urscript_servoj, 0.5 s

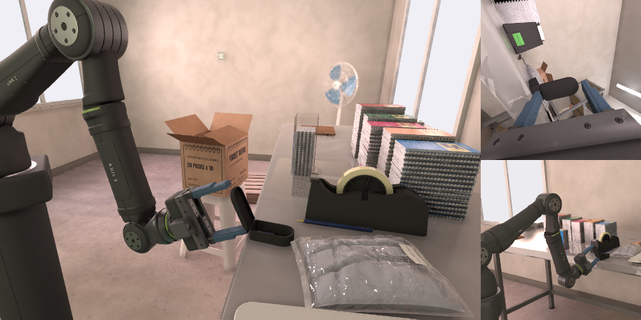R joints -36 74 92 0 -100 -89, 562 393 46, 74 53 42, -33 -26 91, 78. Camera 933 161 275, -79 53 -30, 55 83 0
servoj([-0.6290, 1.2854, 1.6004, 0.0051, -1.7484, -1.5583])
rq_move(74)

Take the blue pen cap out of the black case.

servoj([-0.6307, 1.0042, 1.8790, 0.0102, -1.3694, -1.0191])
rq_move(214)
